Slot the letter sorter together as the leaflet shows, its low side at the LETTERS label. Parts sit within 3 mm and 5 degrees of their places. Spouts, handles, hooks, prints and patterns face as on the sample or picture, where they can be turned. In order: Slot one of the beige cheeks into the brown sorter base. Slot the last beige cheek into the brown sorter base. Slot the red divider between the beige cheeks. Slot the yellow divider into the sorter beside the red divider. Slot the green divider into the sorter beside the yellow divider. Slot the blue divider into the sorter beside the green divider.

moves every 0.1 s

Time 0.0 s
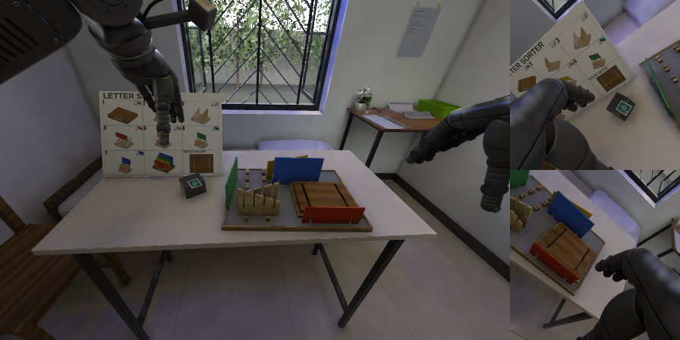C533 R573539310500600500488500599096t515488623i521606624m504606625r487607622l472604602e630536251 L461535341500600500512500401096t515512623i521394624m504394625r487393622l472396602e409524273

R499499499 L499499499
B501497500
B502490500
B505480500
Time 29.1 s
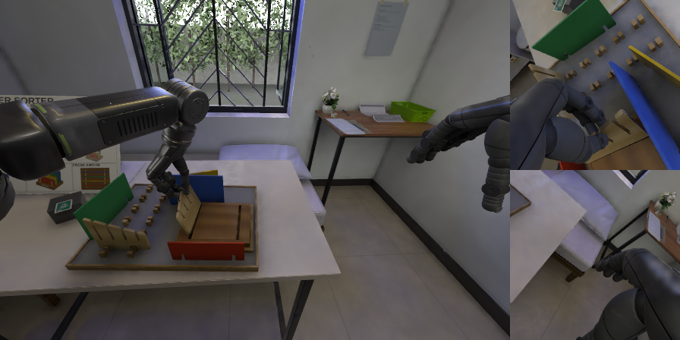C533 R574539310500600500488500599096t515488623i521606624m504606625r487607622l472604602e630536251 L457579346529595494595472511001t516461625i525446625m507445625r490457556l478458551e428527282

L510497501500502515500
L513497499502502517500
L514498498503502516500
L513500497505501515500
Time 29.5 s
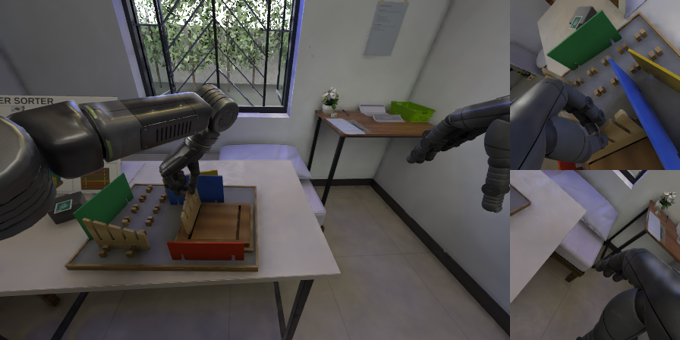C533 R574539310500600500488500599096t515488623i521606624m504606625r487607622l472604602e630536251 L461579346508600496599492508001t516461625i525446625m507445625r490457556l478458551e438527284

L512501496506501514500
L508502495506501510500
L505502494506501506500
L501502494506500503500
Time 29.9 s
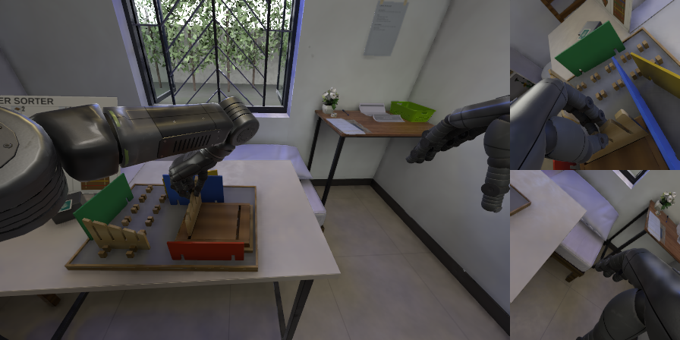C533 R573539310500600500488500599096t515488623i521606624m504606625r487607622l472604602e630536251 L464579345495600504600505507001t516461625i525446625m507445625r490457556l478458551e442526284

L500502493505500501500
L499503494
L499502496502500499500
hold
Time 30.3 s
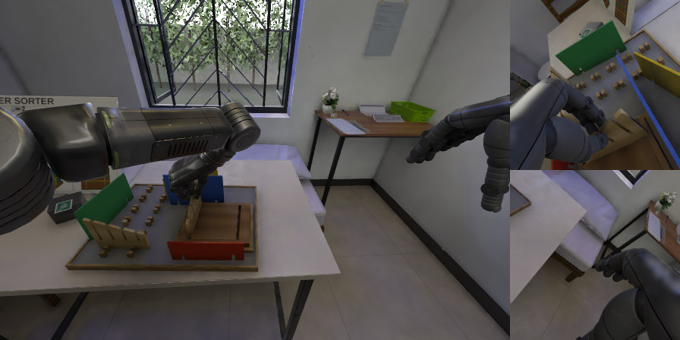C533 R573539310500600500488500599096t515488623i521606624m504606625r487607622l472604602e630536251 L464580344495600508600505507001t516461625i525446625m507445625r490457556l478458551e440524283

L499501498
hold
L499501499
Li497508497
L499500498
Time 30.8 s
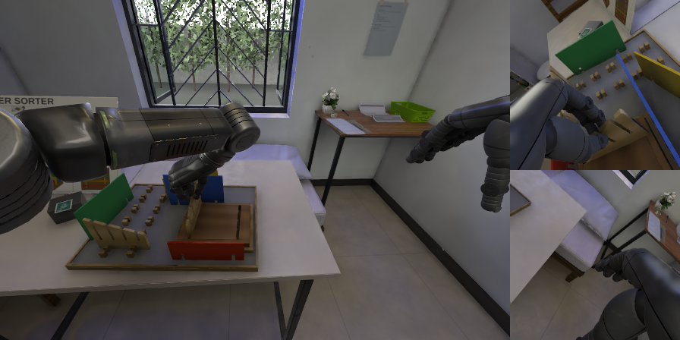C533 R573539310500600500488500599096t515488623i521606624m504606625r487607622l472604602e630536251 L464580344495599509600504507001t516461625i525446625m507445625r490457556l478458551e440524283

L499499496
L499499494
L499498493
L499498494499500500500
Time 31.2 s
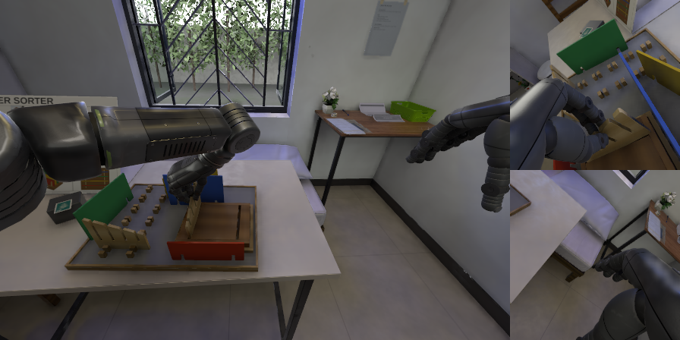C533 R573539310500600500488500599096t515488623i521606624m504606625r487607622l472604602e630536251 L464580342495599509600504507001t516461625i524446625m507445625r490457556l478458551e439524283

L499499496498500500500
L500500498496500500500
L500501500495500500500
L500501502494500500500
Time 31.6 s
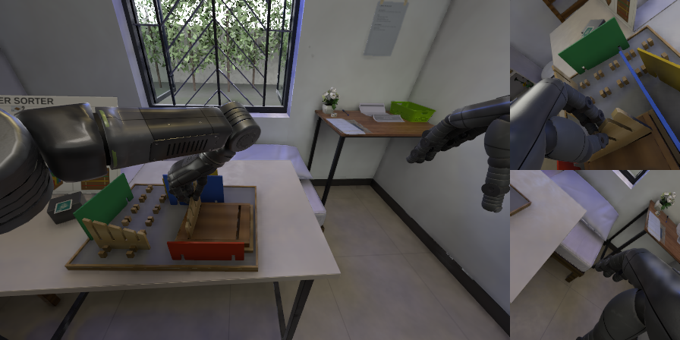C533 R573539310500600500488500599096t515488623i521606624m504606625r487607622l472604602e630536251 L464580342495600505600505507001t517461625i524446625m507445625r490457556l478458551e440524283

L499502503495500500500
L499502503496500499500
L499501502
hold
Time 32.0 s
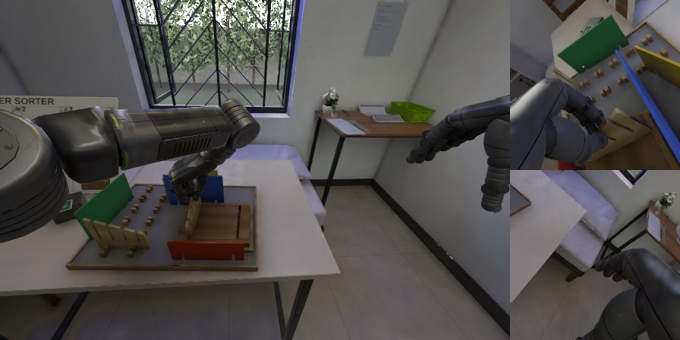C533 R573539310500600500488500599096t515488623i521606624m504606625r487607622l472604602e630536251 L464581343495600499600505507001t516461625i524446625m507444625r490457556l478458551e442526284

L499502501
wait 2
Lt504475489i497512495m499512494l501500501
L499501500t505468484i496516493m498515492
L499501499t505467483
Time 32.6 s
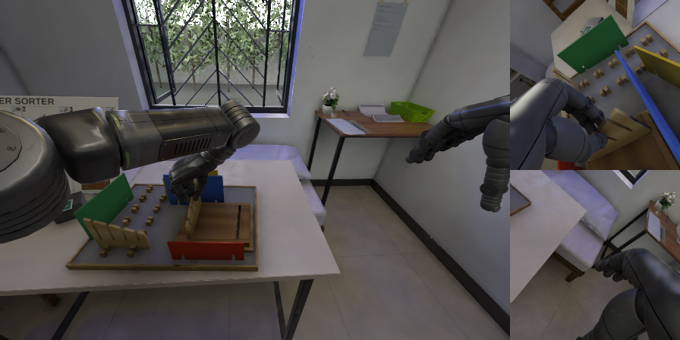C533 R573539310500600500488500599096t515488623i521606624m504606625r487607622l472604602e630536251 L464581343495600499600505507000t515460624i525446625m504445625r490457556l478458551e442527285

L499501498
L499501497m503513493
L499501496
L499501495
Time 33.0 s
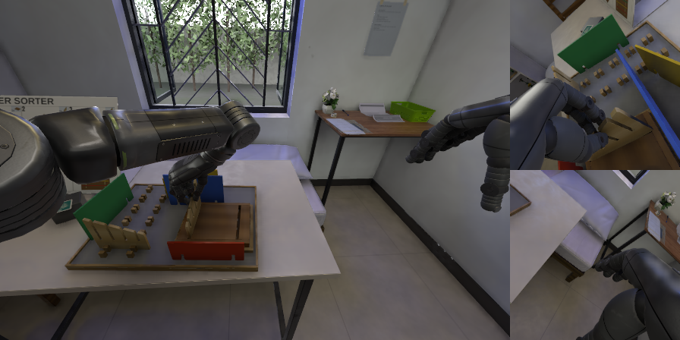C533 R573539310500600500488500599096t515488623i521606624m504606625r487607622l472604602e630536251 L464581343495600500600505506000t516460624i526446625m505445625r490456556l479458551e442526284

L499501495500500500500t503468483m501515492
L499501495
L500501495
Li493517492m495515491
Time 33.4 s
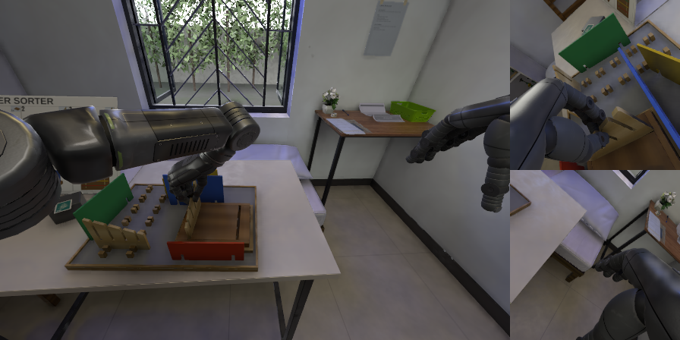C533 R573539310500600500488500599096t515488623i521606624m504606625r487607622l472604602e630536251 L464581341495600500600505507000t518460624i526446626m510445625r490456556l479458551e441526284

hold
L499500498
Lt501468484i500518492
L499500497
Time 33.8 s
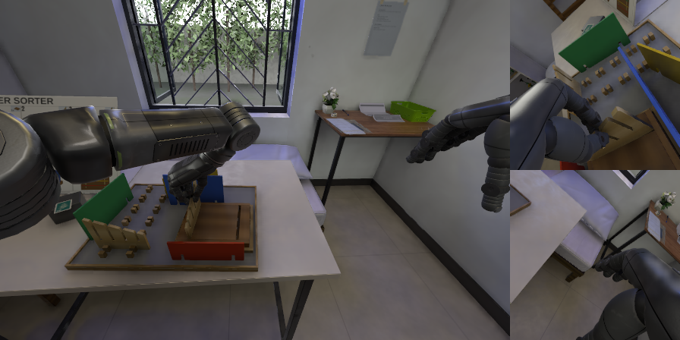C533 R573539310500600500488500599096t515488623i521606624m504606625r487607622l472604602e630536251 L464581341495600499600505506000t518460624i522446626m509445625r490456556l479458551e440526284

hold
Lt499468484i495515493
hold
L499501497
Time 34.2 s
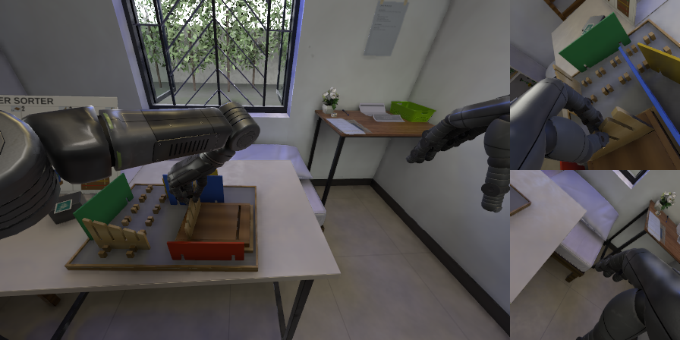C533 R573539310500600500488500599096t515488623i521606624m504606625r487607622l472604602e630536251 L464581341495600500600505507000t518460624i521446626m509445625r490456556l479458551e440526284

L499502496i498517492m496516492
L499502495498500500500
L500503496497500500500
L500505497496500500500i494513494m502513493
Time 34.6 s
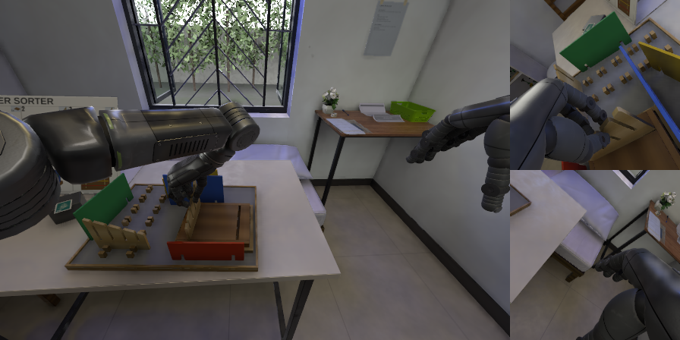C533 R573539310500600500488500599096t515488623i521606624m504606625r487607622l472604602e630536251 L464581341495600498600505506000t519461624i528447625m501446625r490457556l479458551e440526284

L500506499496500500500t498467483i493511495m504512494
L500506499496500500500
L499506499497500500500t497468484i494515493m501515492
L499505498t497470485i495517492m498516491
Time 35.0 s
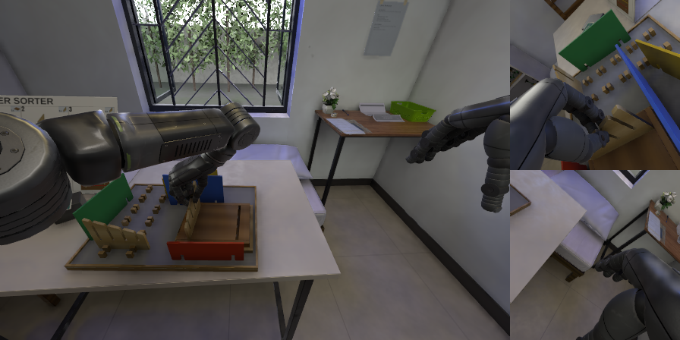C533 R573539310500600500488500599096t515488623i521606624m504606625r487607622l472604602e630536251 L464582341495600494600505506000t519459624i525445626m507444626r490456556l479458551e442527284

hold
hold
Lt497468484i493514494
hold
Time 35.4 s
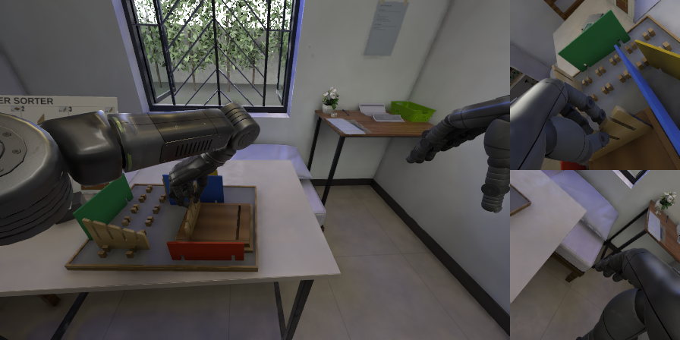C533 R573539310500600500488500599096t515488623i521606624m504606625r487607622l472604602e630536251 L464582342495600495600505506000t518460624i527446625m501445625r490456556l479458551e442527284

L500505497498500500500
L500507498497500500500t496469484i496517492
L500509498
L500510499497500500500m505517491
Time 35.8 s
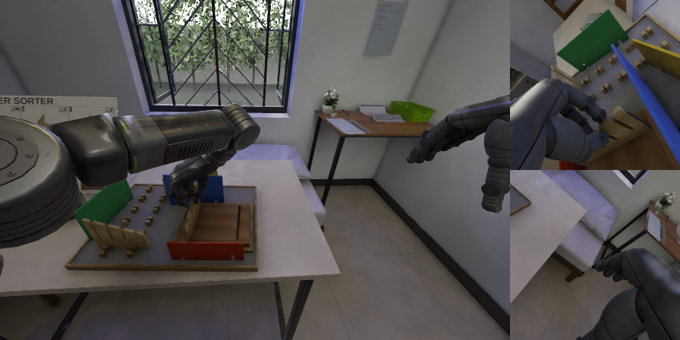C533 R573539310500600500488500599096t515488623i521606624m504606625r487607622l472604602e630536251 L464583342495600493600506506000t518460624i529447625m501445625r490456556l479458551e443529285

L501510499497500500500t495469484i492515493
L501511499497500500500
Lt502467483m505515492
Li495517492
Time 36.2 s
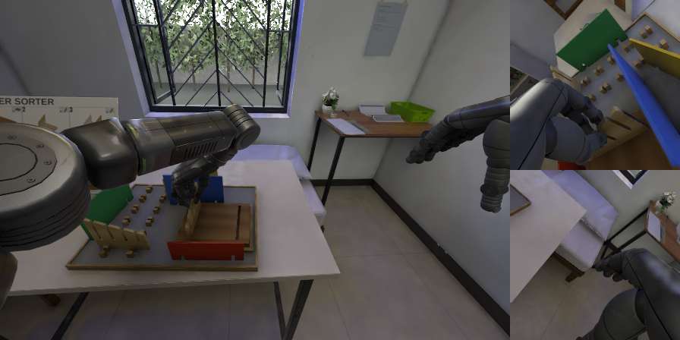C533 R573539310500600500488500599096t515488623i521606624m504606625r487607622l472604602e630536251 L464583344495599491600506506000t516459624i523445626m503444625r490456556l479458551e445530286

hold
hold
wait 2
L500506498t502476489i503517493m500513494
L499503498t501492497i501505498m500505498
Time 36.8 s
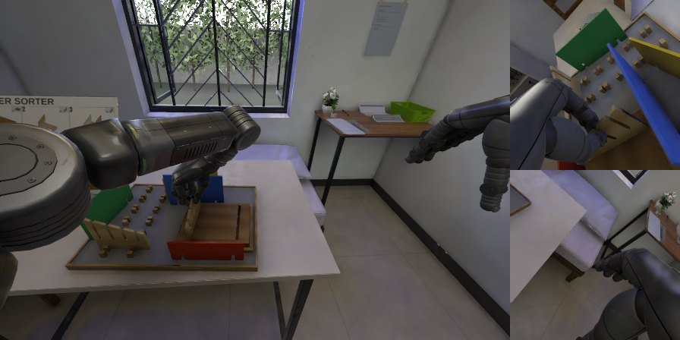C533 R573539310500600500488500599096t515488623i521606624m504606625r487607622l472604602e630536251 L464584343495599490600506506000t516458623i518445625m506443625r490456556l479458551e446531286

L499501499t500501500i499500500m499500500
L499499500t499501500i498499500m499499500
L499498499t499501500i499498500m500498500
L499496498500500500500t500501500i499497500m500498500
